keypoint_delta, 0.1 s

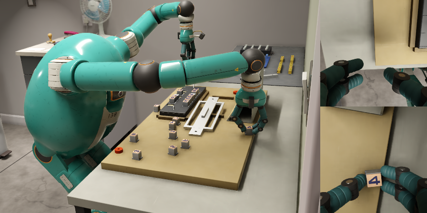R 258 490 1055, 3 98 18, 99 0 -16, 17, tips 0 -17 145, 12 17 146, -12 17 146. L 104 401 1615, 1 100 -1, -44 0 -90, 27, tips 0 22 145, 12 -22 146, -12 -22 146. Base. Camera 539, -2 36 93, 100 6 0

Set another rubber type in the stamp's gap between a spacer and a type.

R500498500515500497485500503t500504498i500497499m500498499 L500500500498501496502501504t500500500i500500500m500500500 B500500500
